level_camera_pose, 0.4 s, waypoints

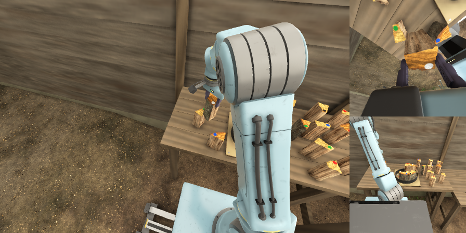R 151 471 479, 0 100 0, 63 1 -77, 50. Base. Camera 732, 0 79 62, 100 0 0
R538618370500600500563501423050 B500500500

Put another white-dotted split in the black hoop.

R562617373500600500498500400040
